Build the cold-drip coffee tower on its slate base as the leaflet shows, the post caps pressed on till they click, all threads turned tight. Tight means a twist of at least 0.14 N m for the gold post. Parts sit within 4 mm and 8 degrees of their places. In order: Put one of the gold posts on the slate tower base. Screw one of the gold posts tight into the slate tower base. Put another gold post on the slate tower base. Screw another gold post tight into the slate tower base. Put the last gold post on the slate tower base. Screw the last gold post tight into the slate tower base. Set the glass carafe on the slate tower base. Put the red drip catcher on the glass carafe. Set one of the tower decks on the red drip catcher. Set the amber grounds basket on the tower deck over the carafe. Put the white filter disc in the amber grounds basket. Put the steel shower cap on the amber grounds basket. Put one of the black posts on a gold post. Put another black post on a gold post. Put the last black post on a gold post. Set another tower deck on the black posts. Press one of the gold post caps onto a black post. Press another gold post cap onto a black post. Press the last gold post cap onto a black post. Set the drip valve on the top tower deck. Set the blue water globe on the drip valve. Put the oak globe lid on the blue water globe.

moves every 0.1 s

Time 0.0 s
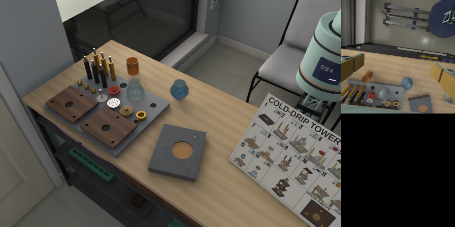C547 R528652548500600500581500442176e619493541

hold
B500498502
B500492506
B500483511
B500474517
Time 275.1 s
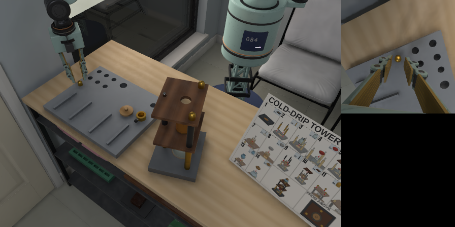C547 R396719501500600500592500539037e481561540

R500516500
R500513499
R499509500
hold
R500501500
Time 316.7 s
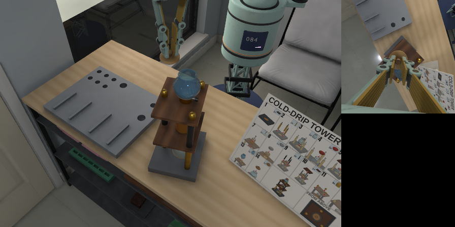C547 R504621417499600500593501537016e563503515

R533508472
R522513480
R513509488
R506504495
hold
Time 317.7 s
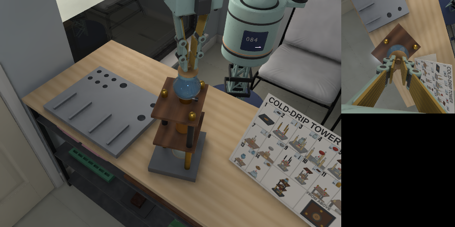C547 R515625408500600500593500537016e567506508

R500504499
R500504500
R500505500
hold
hold
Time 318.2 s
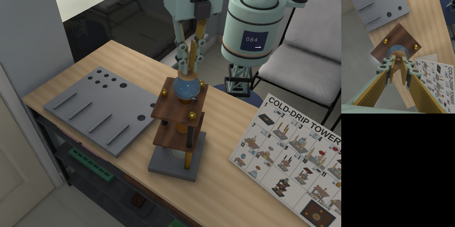C547 R515627408500600500593500537016e566506508

hold
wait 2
R500502500
R500504500500500500514
hold
R500502500
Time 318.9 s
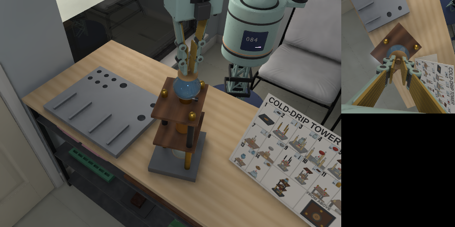C547 R515628408500600500593500537020e566507508

hold
hold
hold
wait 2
R500494501
R501486502
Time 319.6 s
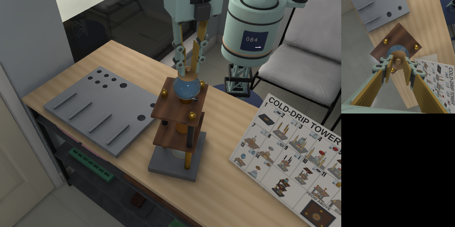C547 R515628408500600500593500537030e566506508

R504474509
R509468517500500500540
R516470530500500500540
R521477539501500500540
R521484540501500500540
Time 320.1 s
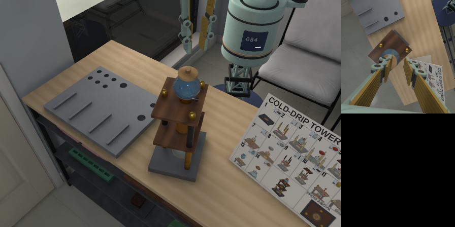C547 R521614420499600499593501537042e573496521

R517489532501500499540
R512494522502500499540
R507496513502500499530
R503499505
R501500502
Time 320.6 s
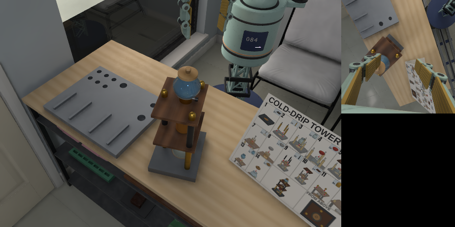C547 R526611430499600499593501537100e578489530

hold
R500500500
hold
hold
hold
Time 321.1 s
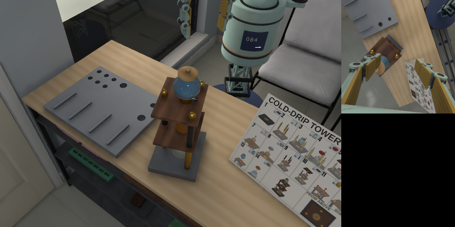C547 R526611430500600500593500537100e578489530

R499500500
hold
hold
hold
hold
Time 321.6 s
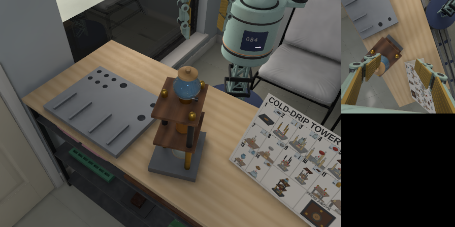C547 R526611430500600500593500537100e578489530

hold
hold
hold
hold
hold
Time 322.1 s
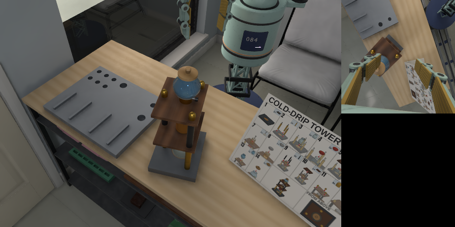C547 R526611430500600500593500537100e578489530

done
